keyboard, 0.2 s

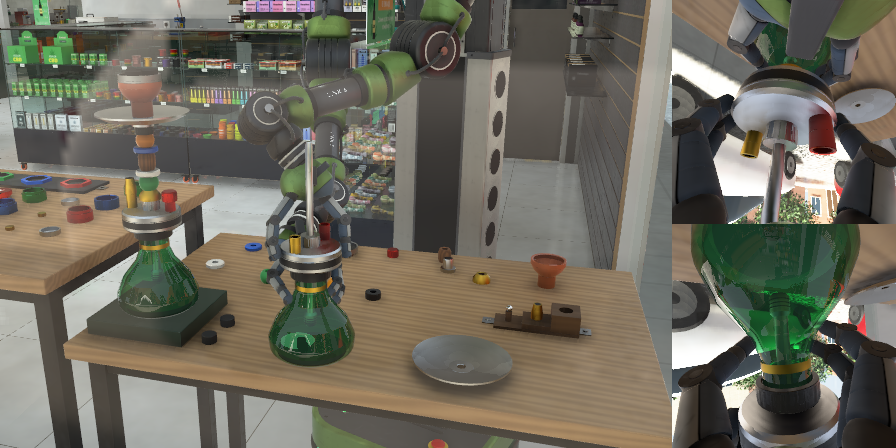R -45 476 1076, 20 47 -86, 97 0 23, 62, tips 0 -39 145, 12 45 146, -12 34 146. L -44 394 1073, 6 90 -44, 96 7 27, 104, tips 0 61 146, 12 -60 147, -12 -59 146. Base. Camera 1277, 0 31 95, 100 0 0

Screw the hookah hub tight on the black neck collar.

R> x15 L> f1 e2 x7 thumb 0 -3 0 index 0 3 0 middle 0 3 0
